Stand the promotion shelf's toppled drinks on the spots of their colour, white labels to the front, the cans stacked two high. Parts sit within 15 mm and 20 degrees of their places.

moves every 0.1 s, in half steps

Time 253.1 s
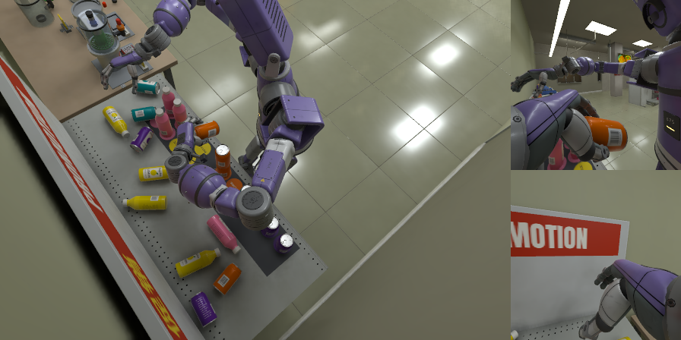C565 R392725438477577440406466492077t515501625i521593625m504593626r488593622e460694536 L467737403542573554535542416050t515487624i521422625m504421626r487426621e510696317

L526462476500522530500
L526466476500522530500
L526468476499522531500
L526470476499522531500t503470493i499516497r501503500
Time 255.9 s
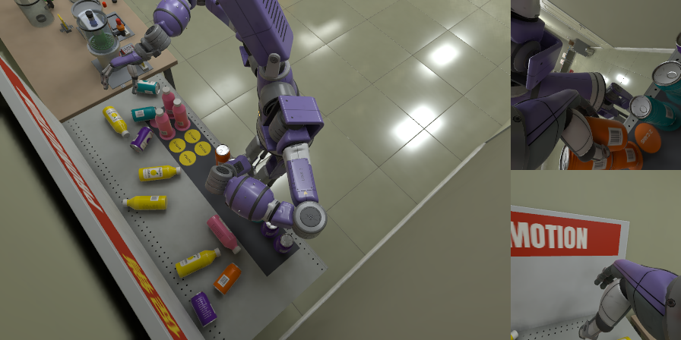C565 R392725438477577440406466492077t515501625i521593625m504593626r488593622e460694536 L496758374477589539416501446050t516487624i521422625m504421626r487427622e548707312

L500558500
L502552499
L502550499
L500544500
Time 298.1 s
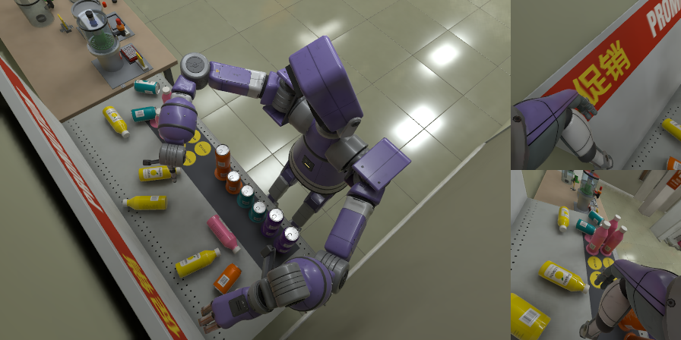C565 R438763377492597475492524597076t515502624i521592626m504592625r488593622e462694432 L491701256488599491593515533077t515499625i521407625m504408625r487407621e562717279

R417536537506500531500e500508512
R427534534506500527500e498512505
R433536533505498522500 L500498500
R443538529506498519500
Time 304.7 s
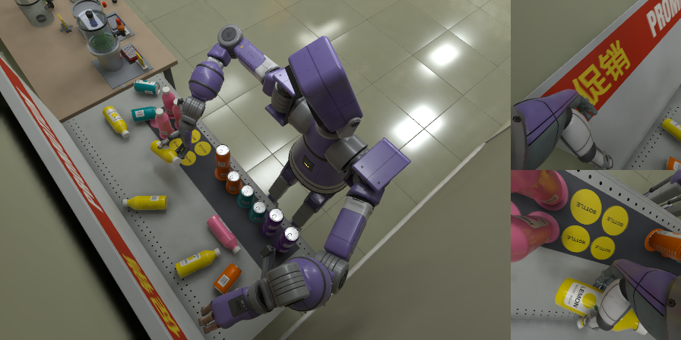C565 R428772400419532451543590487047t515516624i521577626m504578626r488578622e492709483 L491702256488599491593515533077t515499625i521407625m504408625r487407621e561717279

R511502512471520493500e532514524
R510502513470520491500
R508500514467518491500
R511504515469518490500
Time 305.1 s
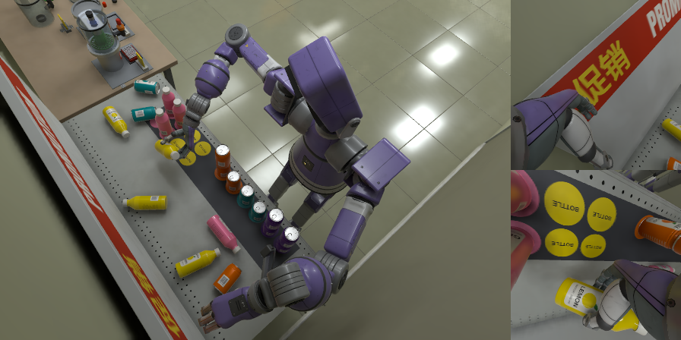C565 R430772403413526458544579457047t516516624i521577626m504578626r488578622e499711488 L491702256488599491593515533077t515499625i521407625m504408625r487407621e561717278

R510504513471520489500
R508504514471518489500
R509502516472518491500
R509502516474518490500
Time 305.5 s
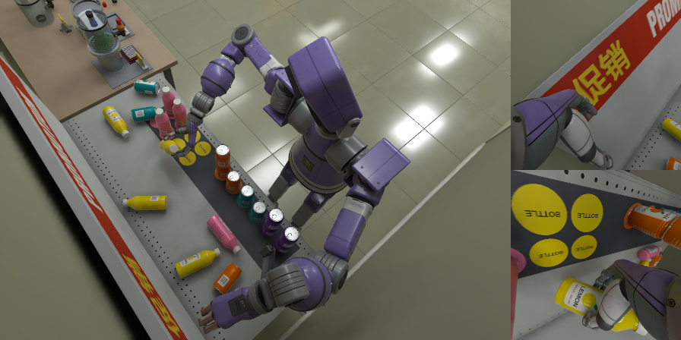C565 R432773407409524465542564435047t516515625i521577626m504578626r488578622e505714491 L491702256488599491593515533077t515499625i521407625m504408625r487407621e561717278

R506504515474516490500t500529493i499483497
R505504518475516489500
R505504518476514490500
R506504515476514490500
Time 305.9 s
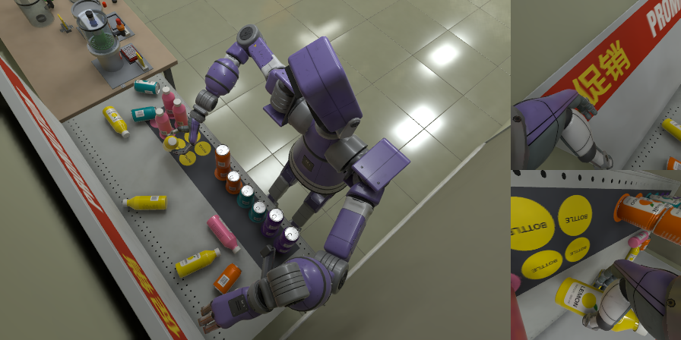C565 R433774411408525471538547420047t516515625i521577626m504578626r488578622e510716493 L491702256488599491593515533077t515499625i521407625m504408625r487407621e561717278

R504506516478514489500
R504504516481512490500
R504504516481512490500t499529493
R503504517481512490500
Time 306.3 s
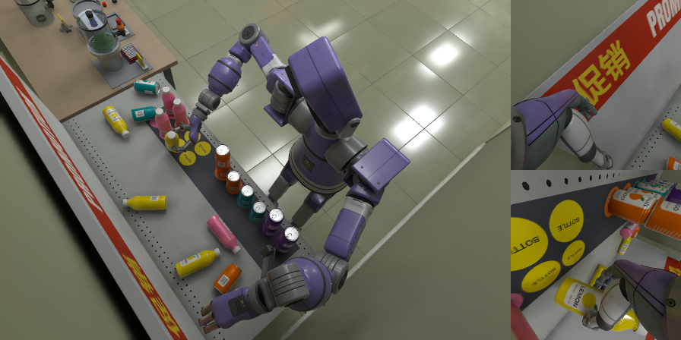C565 R434776414407528476532531410047t516515625i521577626m504578625r488578622e513715494 L491702256488599491593515533077t515499625i521407625m504408625r487407621e561717278

R503504517483510491500
R502506515483510491500
R502506515483510491500
R500506516486508492500
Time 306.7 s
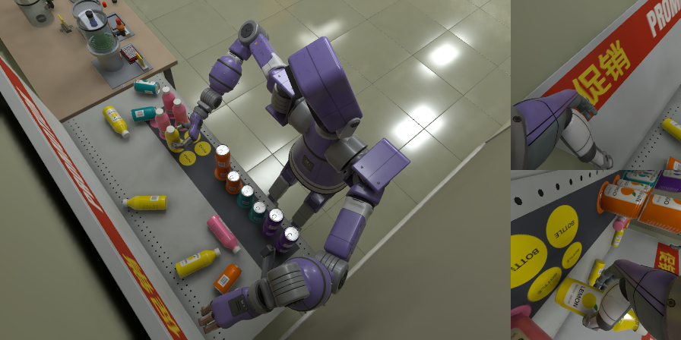C565 R434777418408532480527517405047t516515625i521577626m504578625r488578622e512711494 L491702256488599491593515533077t515499625i521407625m504408625r487407621e561717278

R501504513487506493500
R501504513489508492500
R499506514490508494500
R498506513490506494500t498529493
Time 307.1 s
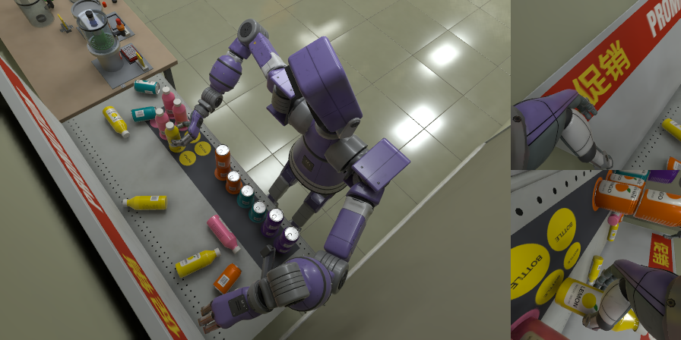C565 R434779421408535481522507403047t516515625i521577626m504578625r488578622e511710494 L491702256488599491593515533077t515499625i521407625m504408625r487407621e561717278

R500506512492504493500
R499510510493504495500
R499512507495504496500
R500516504
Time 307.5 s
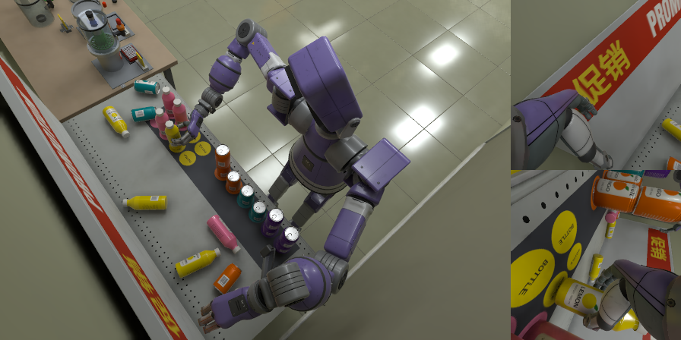C565 R434781423409538482520502402047t515515624i521577626m504578625r488578622e510709493 L491702256488599491593515533077t515499625i521407625m504408625r487407621e561717278

R501516502e482498492
R500514500e479494491
R500510500
R500506500
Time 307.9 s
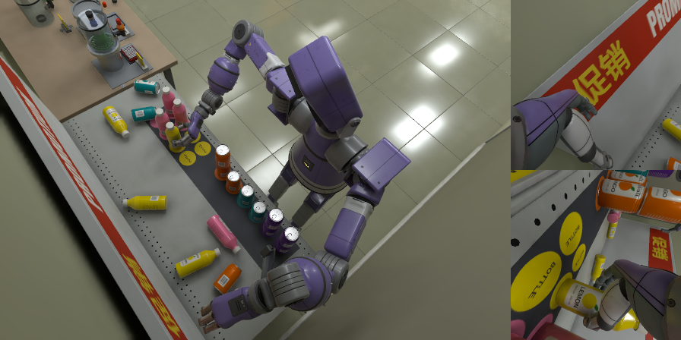C565 R433784423409538482520502402047t514515624i521577626m504578625r488578622e506709492 L491702256488599491593515534077t515499625i521407625m504408625r487407621e561717279

R503502501500500500500
hold
R500502500
R500500500
hold
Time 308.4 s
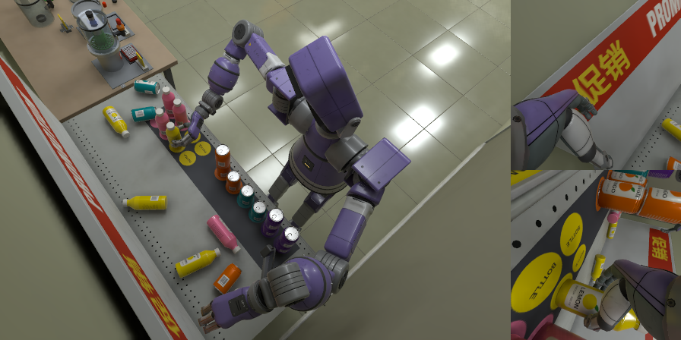C565 R434784423409538482520501402047t514515624i521577626m504578625r488578622e506709492 L491702256488599491593515533077t515499625i521407625m504408625r487407621e561717279

hold
hold
Rt501525495i500486498m500491498
R499502498500498500500t500511499i500494499m500496499r500499500
Rt500499500i500501500m500501500r500501500
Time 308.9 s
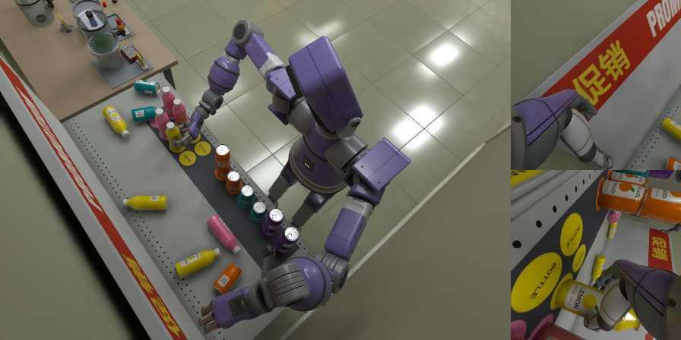C565 R434784423409538482520501402048t513514625i521577626m503578625r488578622e506708492 L491702256488599491593515533077t515499625i521407625m504408625r487407621e561717279

hold
Rt500500499i500502500m500502500r500502500
Rt500500499i500502500m500502500r500503500e494494497
R510494501t500498500i500504500m500504500r500505500
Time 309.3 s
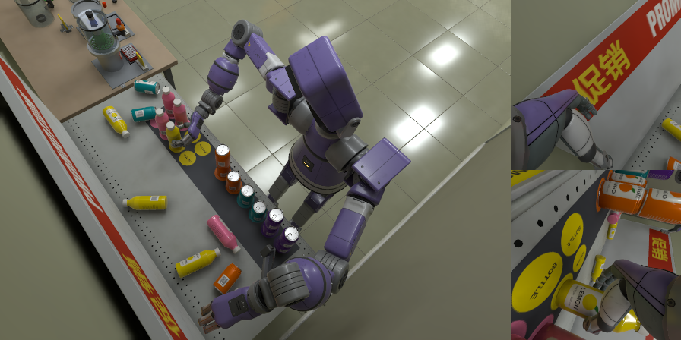C565 R434784423409538481521501402053t513512624i521579626m503580625r488579622e505708491 L491702256488599491593515533077t515499625i521407625m504408625r487407621e561717278

R525488504500502500500t501492500i500509500m500509500r500509500e513482507
R543480508t501488500i500512500m500512500r500512500e522470511
R556474506503498501500t501492500m501509500r500508500e537466516
R551468490513486502500
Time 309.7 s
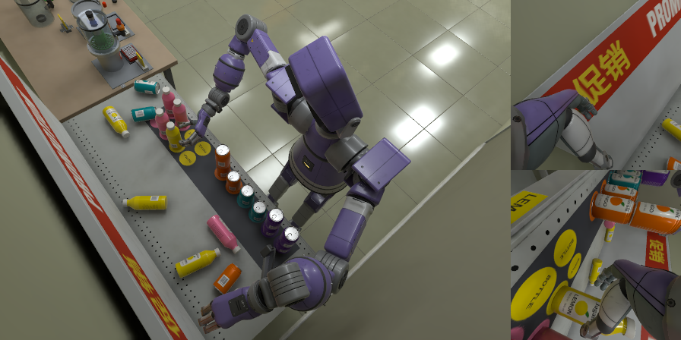C565 R442781424409538482520502402075t514501624i521591626m504591626r488592622e510703494 L491702256488599491593515534077t515499625i521407625m504408625r487407621e561717279

R539464467521476504500
R525470454524474505500
R513476449524474507500t500501500
R506480444525472509500
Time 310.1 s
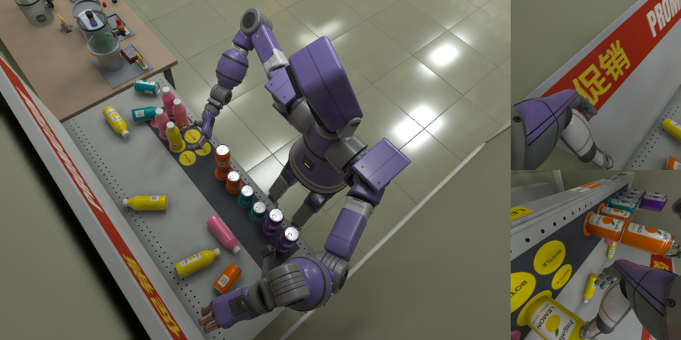C565 R449774415412538472537520409076t515501624i521592626m504592625r488592622e513698494 L491702256488599491593515534077t515499625i521407625m504408625r487407621e561717279

R505482442525472509500
R503484443523472508500
R501484444521472509500
R501486444524472510500e448486472
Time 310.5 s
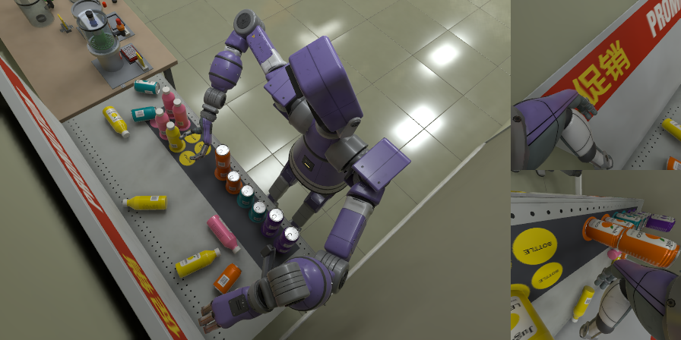C565 R449770402417539460554539425076t514502624i521592626m504592625r488592622e506698491 L491702256488599491593515534077t515499625i521407625m504408625r487407621e561717279

R499486445522472511500e449490471
R499488445522472511500e451500470
R499488445522472511500e458518473
R499488445520472512500e459530472
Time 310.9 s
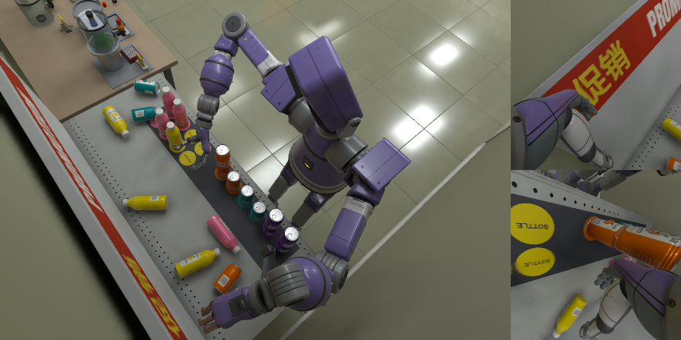C565 R449767390423541450564555446076t514502624i521592626m504592625r488592622e495699485 L491701256487599491593515533077t515499625i521407625m504408625r487407621e561717278

R499490445521472513500
R499488445521472513500
R499492445522472511500
R499490445523472512500
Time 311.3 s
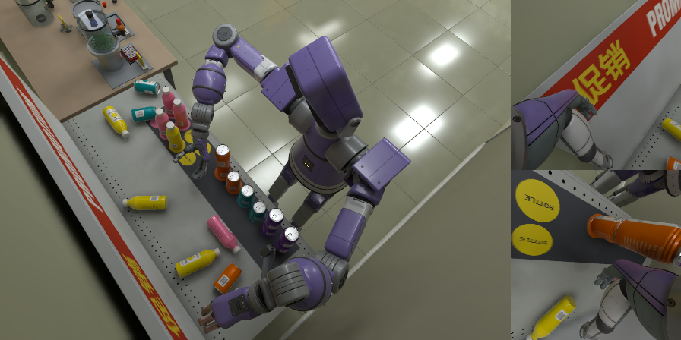C565 R449765378431543441567568470076t514502624i521592626m504592625r488592622e486706478 L491702256488599491593515534077t515499625i521407625m504408625r487407621e561717279

R498492446521472513500
R499492448521472513500
R501494449521472513500
R501492449521472513500
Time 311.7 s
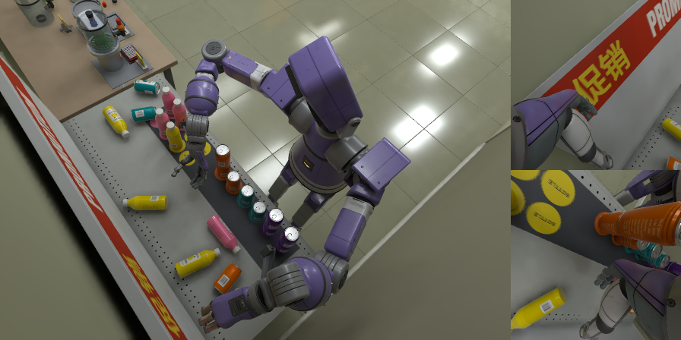C565 R449764366440547435564577497076t514502624i521592626m504592625r488592622e476714467 L491702256488599491593515534077t515499625i521407625m504408625r487407621e561717279

R500494447520472512500
R500494447520472512500
R501496449521472513500
R501496449521472513500
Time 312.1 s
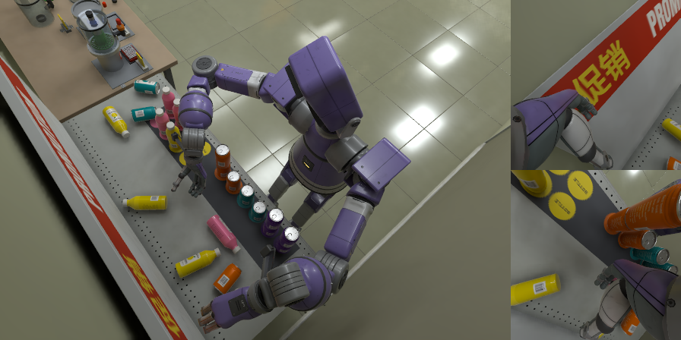C565 R450763354451553431554581523076t514502624i521592626m504592625r488592622e468719451 L491702256488599491593515534077t515499625i521407625m504408625r487407621e561717279

R503496448521474513500
R503496448521472513500
R504498450521472513500
R504498450521472513500
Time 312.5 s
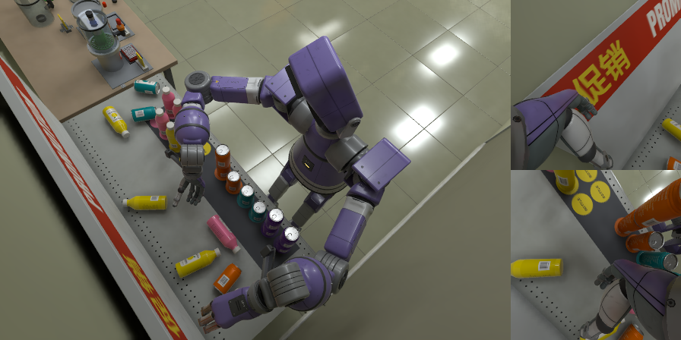C565 R451762343460560430539580547076t514502624i521592626m504592625r488592622e463720435 L491702256488599491593515534077t515499625i521407625m504408625r487407621e561717279

R503498448521474513500
R505500447523472512500
R506500449522472511500e497476424
R508500448520472512500e501472424
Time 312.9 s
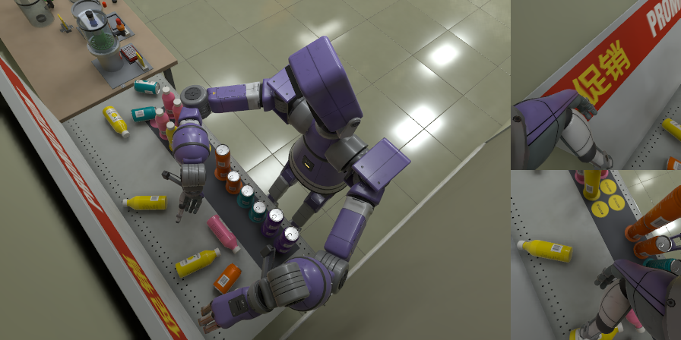C565 R452763332469568434520573566076t514502624i521592626m504592625r488592622e461717417 L491702256488599491593515534077t515499625i521407625m504408625r487407621e561717278

R508502448521474513500
R508504449521474513500
R508506449523472512500
R508506448523474512500
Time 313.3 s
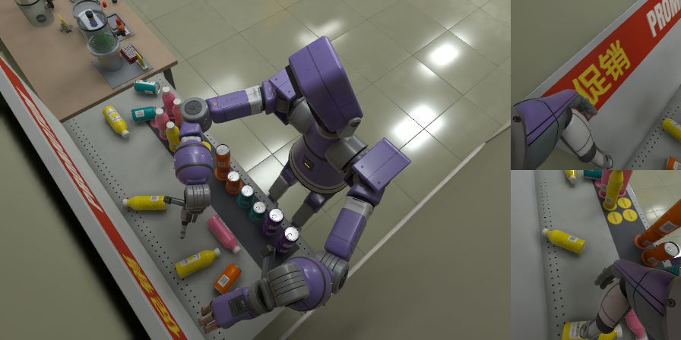C565 R454764321476577440498561579076t514502624i521592626m504592625r488592622e464714400 L491702256488599491593515534077t515499625i521407625m504408625r487407621e561717279

R511510446523474512500
R513512449523474512500
R514516451523474512500
R514522451520476512500
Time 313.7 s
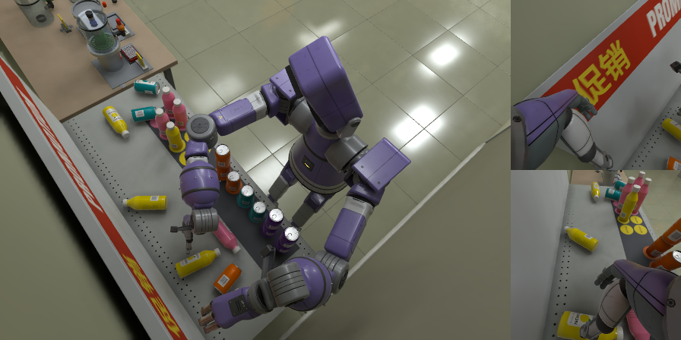C565 R456767309480585451476544586076t514502624i521592626m504592625r488592622e470712383 L491702256488599491593515534077t515499625i521407625m504408625r487407621e561717279

R513526454520478512500
R514530463517482511500
R515536466516484507500
R511538475510490506500
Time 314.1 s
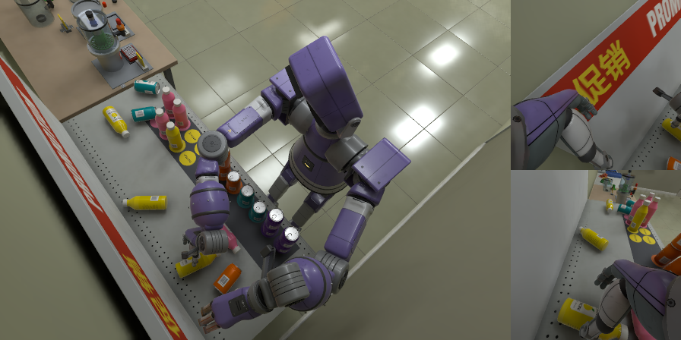C565 R459774301480590461461530587076t514502624i521592626m504592625r488592622e480714370 L491702256488599491593515534077t515499625i521407625m504408625r487407621e561717279

R507534484505494504500
R503522494
R502508499500500500500
hold
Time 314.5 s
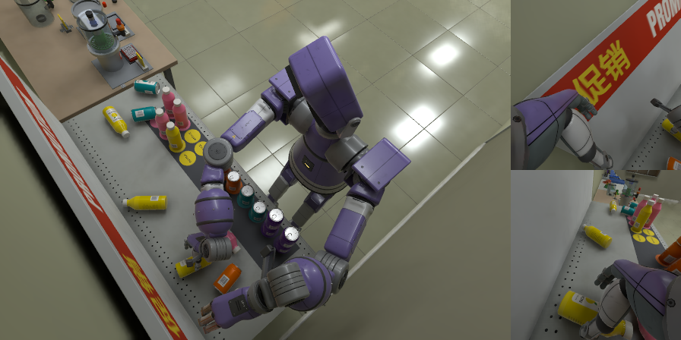C565 R460779299480590462458527587076t514502624i521592626m504592625r488592622e483716367 L491701256488599491593515533077t515499625i521407625m504408625r487407621e561717279

R500500500
R500502500
R501512497
R503524496
R503536494499500498500
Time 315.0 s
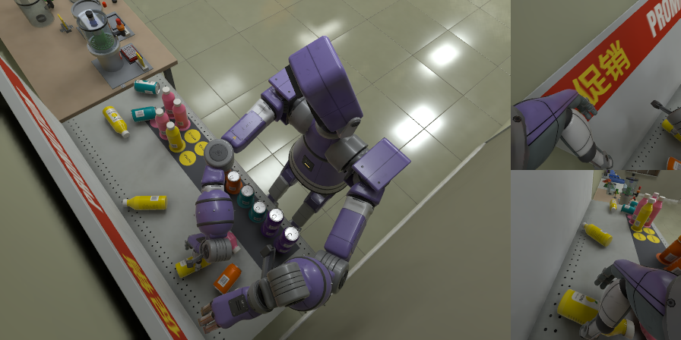C565 R460781298480590462458527587076t514502624i521592626m504592625r488592622e484718366 L491702256488599491593515533077t515499625i521407625m504408625r487407621e561717279

R503542494t501504500i500498500m500497500r500498500
R503540494t501510500i500493500m500492500r500492500
R503536494t500513500i500489500m500488500r500489500e517532493
R503528494t500513500i500489500m500488500r500489500e516528496
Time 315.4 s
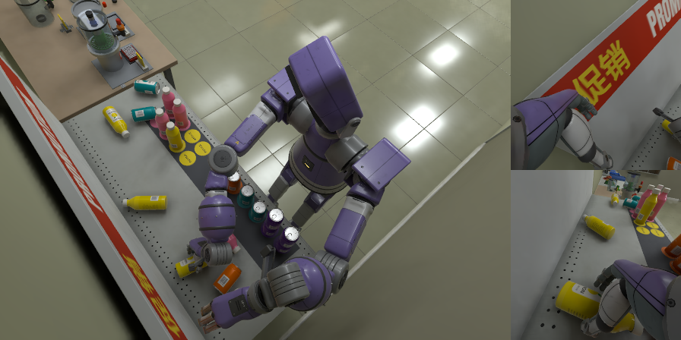C565 R461789297481590462458528587064t515508624i521588626m504587626r488587622e487723364 L491702256488599491593515534077t515499625i521407625m504408625r487407621e561717279

R503520496t500511500i500489500m500488500r500488500
R501510497t500498500i500488500r500488500
R502510499t500504500i500499500m500499500r500499500
Rt501519498i500496499m500499499r500499499
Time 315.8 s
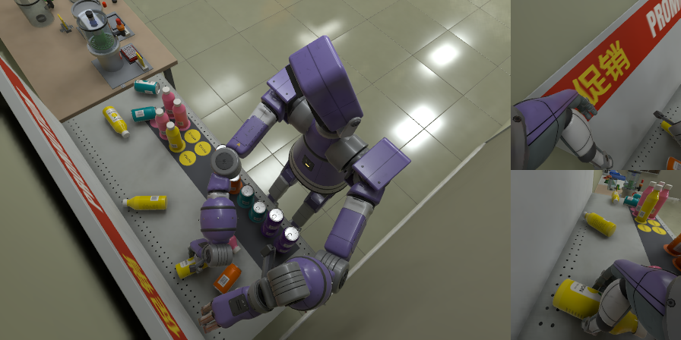C565 R461793297480590462458528587051t515510624i521575626m504576626r488575622e489725364 L491701256488599491593515533077t515499625i521407625m504408625r487407621e561717279

Rt501532494i500492498m500497498
R500504500500500500500t501532493i500488497m500494498r500497499
Rt501531493i499483497m500490498
Rt500529493
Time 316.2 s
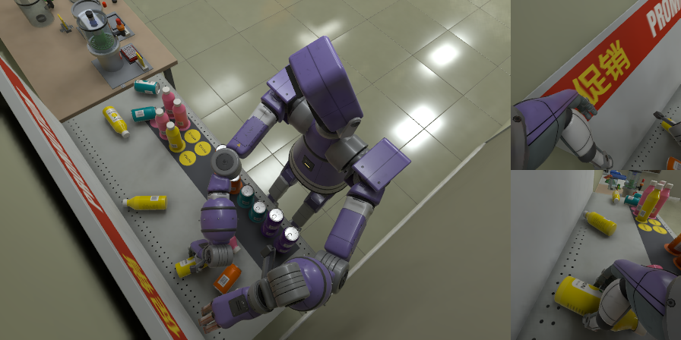C565 R461793296481590461458528586048t516516624i521579625m504578625r488578621e489726364 L491702256488599491593515534077t515499625i521407625m504408625r487407621e561717279

hold
Rt500530493
R500502500
R501492502
R499478503
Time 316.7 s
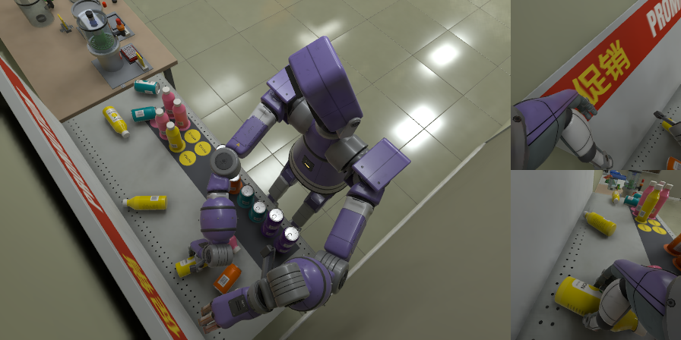C565 R461793296481590462458528586047t516516624i520578625m504578625r487578621e488725364 L491702256488599491593515534077t515499625i521407625m504408625r487407621e561717279

R497458504
R497446504
R498444505
R498446505t499529493i500483497
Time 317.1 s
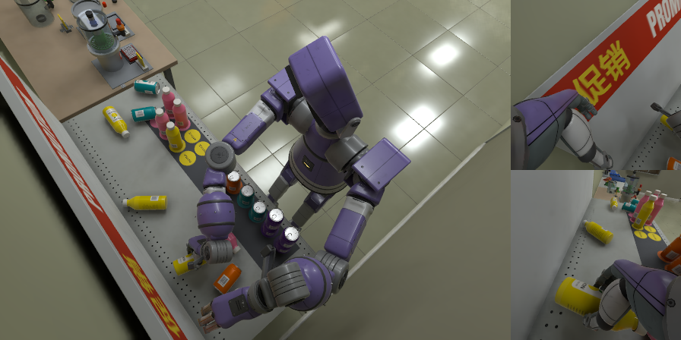C565 R461782297480590462458528586047t516516624i520578625m504578626r487578621e485720366 L491701256487599491593515533077t515499625i521407625m504408625r487407621e561717279

R497468504
hold
hold
hold
R501480511498502497500
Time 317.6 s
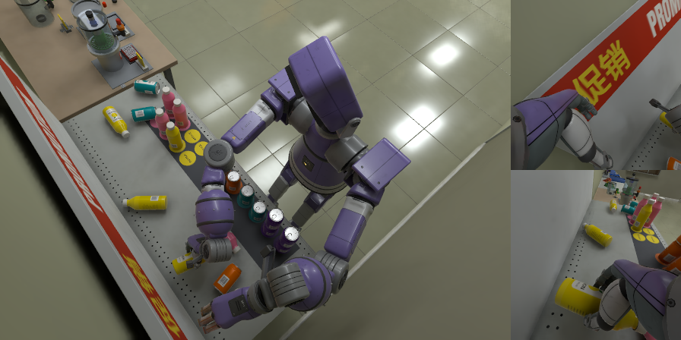C565 R461778298481590462458528587047t514516624i521578625m504578626r487578622e484718367 L491702256488599491593515534077t515499625i521407625m504408625r487407621e561717279

R501464527495506491500
R499454547491510484500
R498454565489514476500
R496456575487520473500e442484585
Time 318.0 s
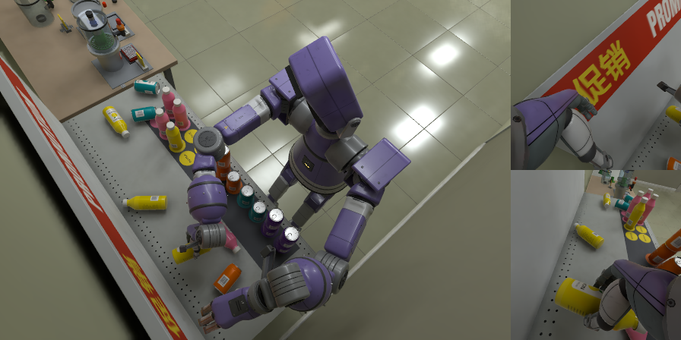C565 R461769307488589457468537587047t514516624i521578625m504578626r487578622e474715378 L491702256487599491593515533077t515499625i521407625m504408625r487407621e561717279

R496458580487522473500e448476588
R496460583489524472500e455474592
R496464583491524471500e463486589
R496468580492524470500e471498587
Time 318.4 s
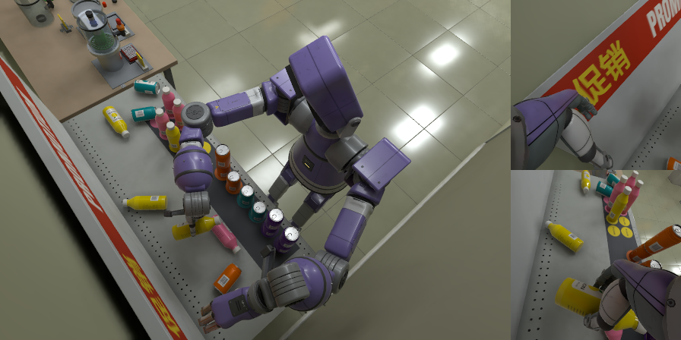C565 R461761324497587450492550586047t514516624i521578625m504578626r487578622e464710398 L491702256488599491593515533077t515499625i521407625m504408625r487407621e561717279

R495470581492526470500e479500590
R494472576492526473500
R494474576492526473500t502529493
R497478577493526472500
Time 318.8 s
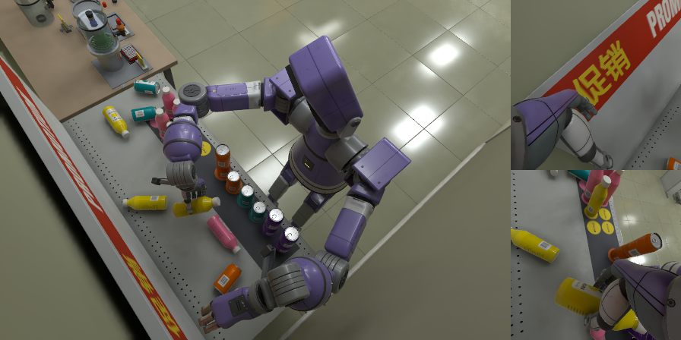C565 R460755341504583444520554582047t514516624i521578625m504578626r487578622e461711418 L491702256488599491593515533077t515499625i521407625m504408625r487407621e562717279

R496478575493526472500
R495478574493526472500
R495480574494526473500
R495480574493526474500
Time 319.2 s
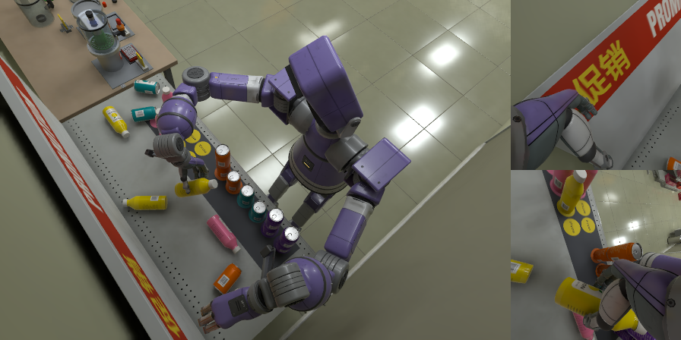C565 R460751355509579439543552573047t515516624i521578625m504578626r487578622e462711436 L491702256488599491593515533077t515499625i521407625m504408625r487407621e562717279

R496484571493526474500
R496486571493526474500
R495488569493528474500
R497488568493528474500
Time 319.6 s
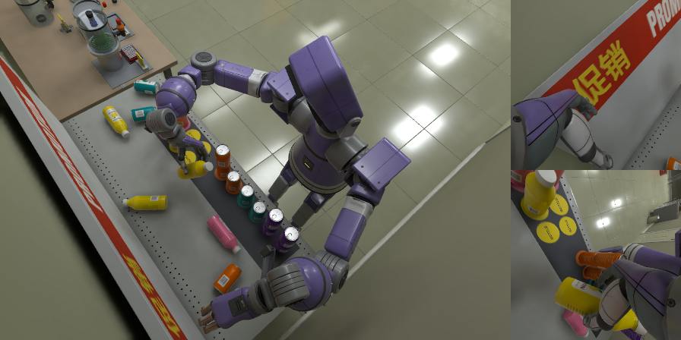C565 R459747372510572431569545557047t515516624i521578625m504578626r487578622e468711454 L491702256488599491593515533077t515499625i521407625m504408625r487407621e561717279

R498490570491526475500
R499494567491526475500
R498496565491526475500
R498498565490528478500
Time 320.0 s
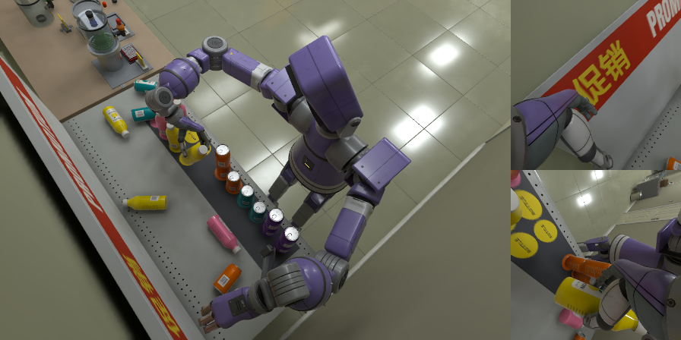C565 R459745387508565425587533538047t516516624i521578625m504578626r487578622e478708469 L491702256488599491593515533077t515499625i521407625m504408625r487407621e562717279

R499500564488526479500t499529492
R500504562488526479500
R502508561489526481500
R501510555489524484500
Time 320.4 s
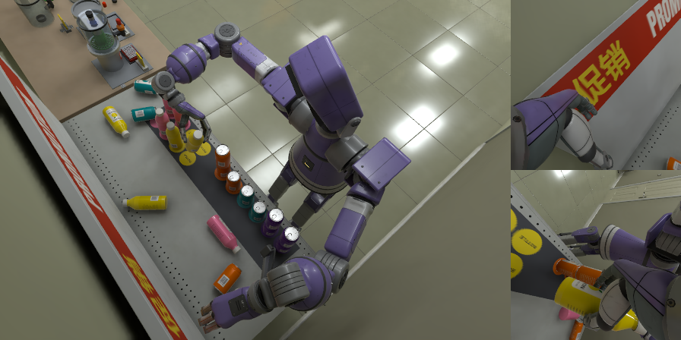C565 R458746399502558419596523519047t515516624i521578625m504578626r487578622e489703481 L491702256488599491593515533077t515499625i521407625m504408625r487407621e562717279

R502514554489524484500
R504518548487522484500
R505522545488520486500
R505526543487520489500
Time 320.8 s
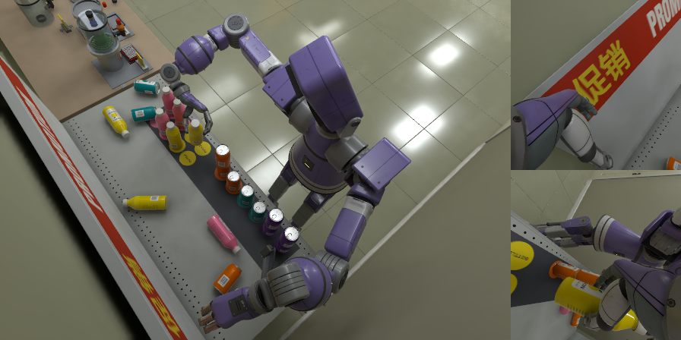C565 R459750411492550413599511498047t515516624i521578625m504578626r487578622e497699487 L491702256488599491593515533077t515499625i521407625m504408625r487407621e562717279

R505530538488520491500
R505536534488518491500
R505542529487516493500
R505548525488514495500
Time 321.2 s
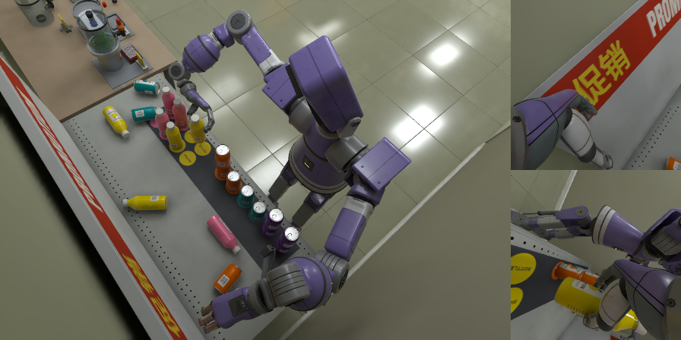C565 R460758419483541411598503482047t515516624i521578625m504578626r487578622e501697489 L491702256488599491593515533077t515499625i521407625m504408625r487407621e562717279

R506552519489512497500
R504552511493508499500
R504550507497504499500
R502546503
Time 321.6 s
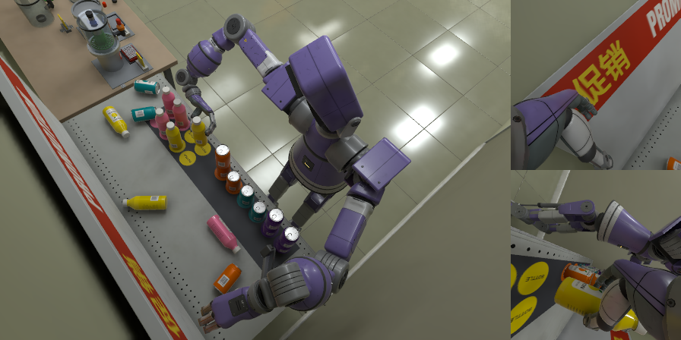C565 R460769422477536410597501476047t515516624i521578625m504578626r487578622e498700487 L491702256488599491593515533077t515499625i521407625m504408625r487407621e561717279

R502542499500502500500
R502538499
R500534500
R500530500
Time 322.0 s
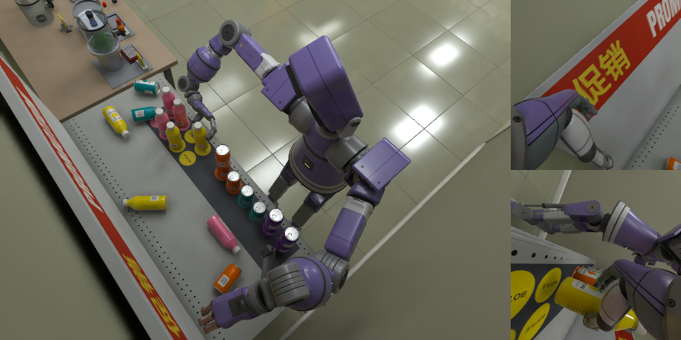C565 R460778421476536410597501475047t515516624i521578625m504578626r487578622e494704485 L491702256488599491593515533077t515499625i521407625m504408625r487407621e561717279

R501526502
R500520500
R500518500t498529493r501496500
R500514500
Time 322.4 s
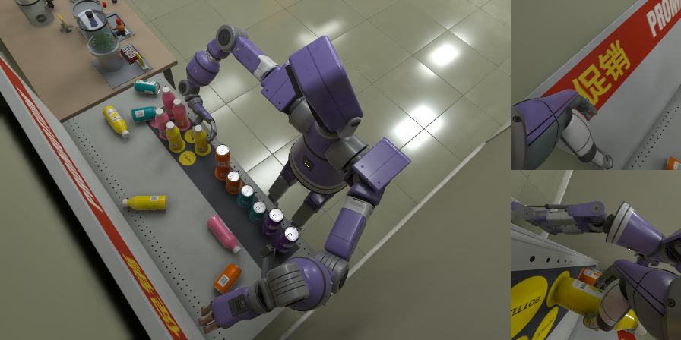C565 R460782422477536410597501475047t515516624i521578625m504578626r488578622e491706483 L491702256488599491593515533077t515499625i521407625m504408625r487407621e561717279

R500510500
hold
hold
hold
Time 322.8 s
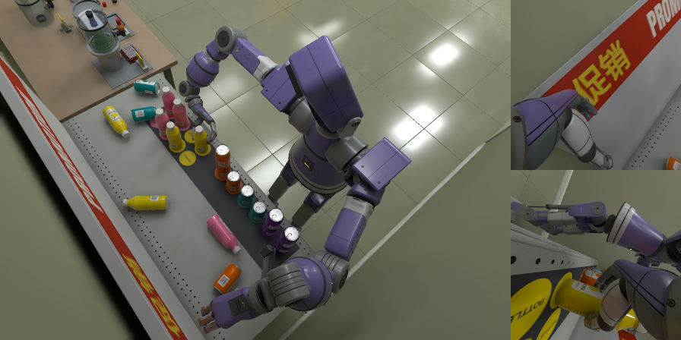C565 R460784422477536410597501475047t513516624i521578625m504578626r488579622e491707482 L491702256488599491593515533077t515499625i521407625m504408625r487407621e562717279

R500498500
hold
R500500500t502529493i500484497
hold
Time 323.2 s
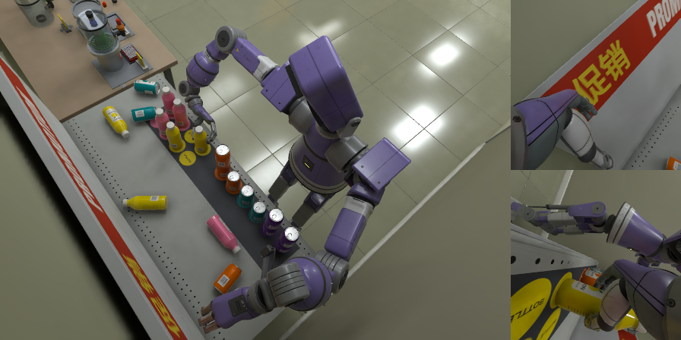C565 R460784422477536410597501475047t513516624i521578625m504578626r488579622e491707482 L491702256488599491593515533077t515499625i521407625m504408625r487407621e561717279

hold
hold
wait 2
R500502500500498500500t501521496i499489498m500493498r500497500 L501504497499508498500
R502504499t500506500i500497500m500498500r500499500 L503510496501516497500
